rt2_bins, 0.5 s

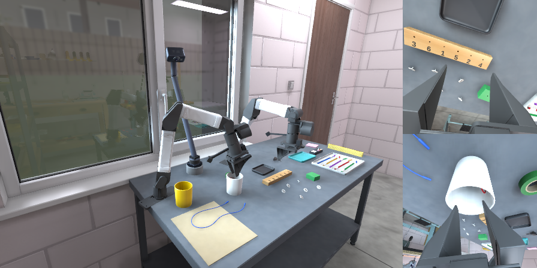R 300 -33 104, 26 25 -93, -86 50 -11, 41. L 398 295 123, 0 1 -100, 6 100 1, 75. Camera 800 -818 562, -65 71 -27, 74 67 0

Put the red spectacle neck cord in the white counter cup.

0 127 129 169 130 127 130 2 128 128 128 128 128 128 0
